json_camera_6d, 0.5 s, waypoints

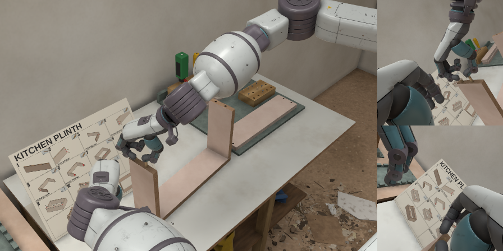R -139 96 1165, -6 74 67, -96 -23 17, 5, tips 24 40 132, 26 76 135, 9 55 91. L -190 167 1020, -7 46 88, 15 88 -45, 50, tips 21 -23 153, 30 -94 154, 6 -93 155. Base. Camera 1078, 0 -77 -63
{"right": {"position": [-0.139, 0.096, 1.165], "rotation": [-0.277, 0.635, -0.721, -0.959, -0.231, 0.165], "gripper": 0.005, "thumb": [0.024, 0.040, 0.132], "index": [0.026, 0.076, 0.135], "middle": [0.009, 0.055, 0.091]}, "left": {"position": [-0.190, 0.167, 1.020], "rotation": [0.987, -0.100, 0.128, 0.148, 0.880, -0.452], "gripper": 0.050, "thumb": [0.021, -0.023, 0.153], "index": [0.030, -0.094, 0.154], "middle": [0.006, -0.093, 0.155]}, "base": [0.000, 0.000, 0.000]}

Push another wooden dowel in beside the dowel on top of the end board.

{"right": {"position": [-0.139, 0.116, 1.183], "rotation": [-0.278, 0.635, -0.721, -0.959, -0.233, 0.164], "gripper": 0.004, "thumb": [0.025, 0.040, 0.134], "index": [0.026, 0.076, 0.135], "middle": [0.009, 0.054, 0.092]}, "left": {"position": [-0.190, 0.167, 1.021], "rotation": [0.987, -0.100, 0.128, 0.148, 0.880, -0.452], "gripper": 0.050, "thumb": [0.022, -0.023, 0.153], "index": [0.030, -0.094, 0.154], "middle": [0.006, -0.093, 0.155]}, "base": [0.000, 0.000, 0.000]}
